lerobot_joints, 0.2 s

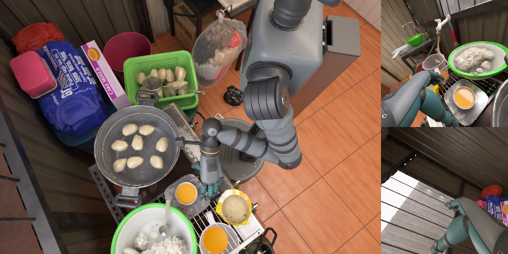R joints 48 45 -23 138 29 -62 142, 469 -84 1340, 50 86 15, 87 -48 -10, 96, tips 15 -12 123, 21 106 124, 4 106 125, -13 107 122, -28 104 102. L joints -36 11 4 143 145 112 -68, 183 352 904, 23 20 -95, 45 -89 -8, 96, tips 15 10 123, 21 -104 125, 4 -104 126, -13 -104 122, -28 -103 103. Torso joints 806. Camera 183 470 1750, 7 -34 -94, -98 -20 -1
{"right_j1.pos": 48.5, "right_j2.pos": 45.5, "right_j3.pos": -22.8, "right_j4.pos": 137.7, "right_j5.pos": 28.7, "right_j6.pos": -62.0, "right_j7.pos": 141.9, "right_grip.pos": 100, "right_thumb_x.pos": 14.9, "right_thumb_y.pos": -12.0, "right_thumb_z.pos": 123.1, "right_index_x.pos": 21.1, "right_index_y.pos": 105.6, "right_index_z.pos": 124.2, "right_middle_x.pos": 3.9, "right_middle_y.pos": 106.3, "right_middle_z.pos": 125.3, "right_ring_x.pos": -12.5, "right_ring_y.pos": 106.7, "right_ring_z.pos": 121.6, "right_little_x.pos": -28.1, "right_little_y.pos": 104.3, "right_little_z.pos": 102.2, "left_j1.pos": -35.5, "left_j2.pos": 11.1, "left_j3.pos": 4.0, "left_j4.pos": 143.2, "left_j5.pos": 144.5, "left_j6.pos": 111.7, "left_j7.pos": -68.0, "left_grip.pos": 100, "left_thumb_x.pos": 15.1, "left_thumb_y.pos": 10.1, "left_thumb_z.pos": 123.4, "left_index_x.pos": 21.4, "left_index_y.pos": -103.7, "left_index_z.pos": 124.6, "left_middle_x.pos": 3.8, "left_middle_y.pos": -103.9, "left_middle_z.pos": 125.6, "left_ring_x.pos": -12.6, "left_ring_y.pos": -104.3, "left_ring_z.pos": 121.8, "left_little_x.pos": -27.5, "left_little_y.pos": -103.2, "left_little_z.pos": 102.9, "t1.pos": 806.2}

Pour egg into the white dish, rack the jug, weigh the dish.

{"done": true}
